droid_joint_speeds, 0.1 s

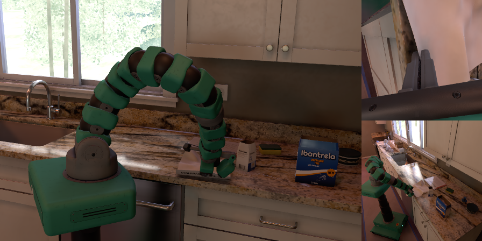R joints 10 12 31 33 -40 6 23, 478 38 32, 23 57 -79, 45 66 61, 2. Torso joints 424. Camera -260 -1191 619, 44 86 -26, 89 -45 3

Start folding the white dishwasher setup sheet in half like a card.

[0.00, 0.00, 0.00, 0.00, 0.00, 0.00, 0.00, 1.00, 0.000]
